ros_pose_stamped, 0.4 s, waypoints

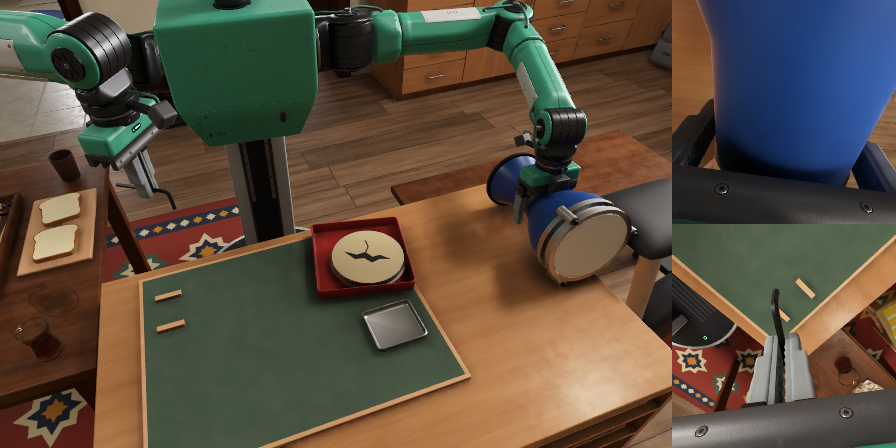R 512 -162 336, 0 1 -100, 86 -50 -1, 4. L 459 602 57, 9 0 -100, -2 100 0, 96. Base. Camera 1113 7 753, -72 14 -68, 23 97 -4
right_pose: {position: {x: 0.5116, y: -0.1619, z: 0.3356}, orientation: {x: -0.867, y: -0.498, z: 0.000, w: 0.004}}
right_gripper: {position: 0.0038}
left_pose: {position: {x: 0.4586, y: 0.6015, z: 0.0570}, orientation: {x: -0.011, y: 0.999, z: 0.001, w: 0.047}}
left_gripper: {position: 0.0960}
base: {forward: 0.0000, left: 0.0000, turn_left: 0.000}

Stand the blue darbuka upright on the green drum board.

right_pose: {position: {x: 0.5120, y: -0.1615, z: 0.3354}, orientation: {x: -0.867, y: -0.498, z: 0.000, w: 0.004}}
right_gripper: {position: 0.0000}
left_pose: {position: {x: 0.4580, y: 0.6016, z: 0.0518}, orientation: {x: -0.010, y: 0.999, z: 0.001, w: 0.043}}
left_gripper: {position: 0.0727}
base: {forward: 0.0001, left: 0.0000, turn_left: 0.000}
